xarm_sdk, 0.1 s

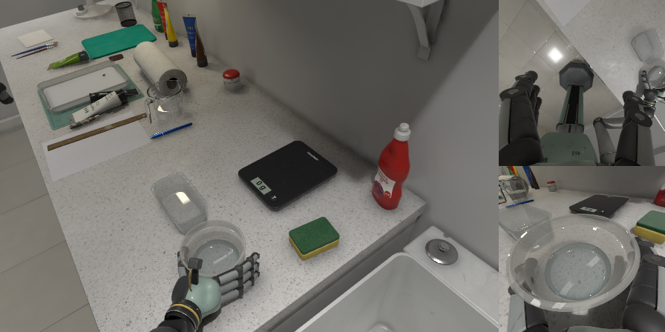R 415 -492 938, 94 -11 -32, -10 -99 2, 126, tips 0 -80 142, 23 79 144, 0 79 144, -23 80 143. L 482 -54 1282, 0 0 -100, 0 -100 0, 126, tips 0 76 145, 23 -74 147, 0 -74 147, -23 -74 147. Camera 29 -681 1592, 71 18 -68, 18 -98 -8
right.set_servo_cartesian([415.4, -492.0, 938.0, 176.9, -71.2, -3.1])
right.set_gripper_position(850)
right.move_thumb(0.0, -80.0, 141.9)
right.move_index(23.0, 78.9, 143.7)
right.move_middle(0.0, 78.5, 143.8)
right.move_ring(-23.0, 80.1, 142.7)
left.set_servo_cartesian([482.0, -54.2, 1281.6, -179.9, 0.1, 0.0])
left.set_gripper_position(850)
left.move_thumb(0.0, 75.8, 144.9)
left.move_index(23.0, -74.1, 146.5)
left.move_middle(0.0, -74.1, 146.5)
left.move_ring(-23.0, -74.1, 146.5)

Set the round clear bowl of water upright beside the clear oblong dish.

right.set_servo_cartesian([415.4, -490.0, 934.6, 181.7, -71.0, -7.4])
right.move_thumb(0.0, -80.1, 141.9)
right.move_index(23.0, 79.4, 143.5)
right.move_middle(0.0, 78.8, 143.7)
right.move_ring(-23.0, 66.9, 148.3)
left.set_servo_cartesian([482.4, -54.4, 1281.4, -179.8, 0.1, 0.0])
